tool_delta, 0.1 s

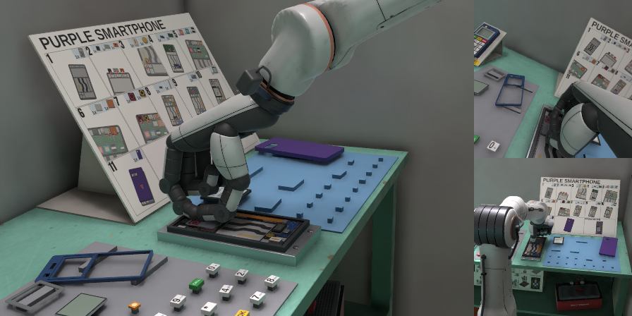R -67 319 721, -13 98 -14, -83 -3 56, 0, tips 25 59 152, 28 73 154, 9 62 97, -14 57 86, -30 57 77. Base. Camera 1098, -2 30 95, 100 5 0

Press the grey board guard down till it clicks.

R497497517502500500500t503519491i503482490m500500496r500501496l500501498 B500500500
